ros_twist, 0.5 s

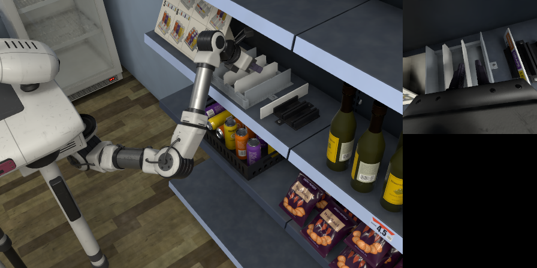R 812 -190 456, 71 1 -71, 1 -100 0, 25. Base. Camera 90 -1113 1259, 35 65 -68, 83 -55 -11

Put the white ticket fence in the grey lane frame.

twist: {linear: {x: 0.000, y: -0.192, z: 0.006}, angular: {x: 0.00, y: 0.05, z: -0.01}}
gripper: {position: 0.025}
cmd_vel: {linear: {x: 0.000, y: 0.000}, angular: {z: 0.000}}
